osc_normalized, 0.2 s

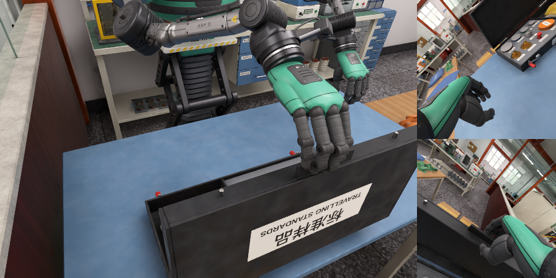R 746 -110 288, 29 -1 -96, 96 -1 29, 21, tips 16 35 122, 21 70 125, 4 71 124, -13 72 121, -27 74 109. L 450 295 144, 1 0 -100, -99 15 -1, 24, tips 15 -27 124, 21 -67 126, 4 -66 125, -13 -67 122, -28 -68 109. Base. Camera 953 -378 546, -72 33 -61, 41 91 1

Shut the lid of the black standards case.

[-0.012, -0.001, 0.018, -0.005, 0.034, -0.003, 1.00, 0.001, 0.012, -0.009, 0.000, 0.000, 0.000, 0.000, 0.000, 0.000, 0.000, -0.008, 0.000, 0.000, 0.000, 0.000, 0.000, 0.000, 0.000, 0.000, 0.000, 0.000, 0.49, 0.000, 0.000, 0.000, 0.000, 0.000, 0.000, 0.000, 0.000, 0.000, 0.000, 0.000, 0.000, 0.000, 0.000, 0.000, 0.000, 0.000, 0.000]
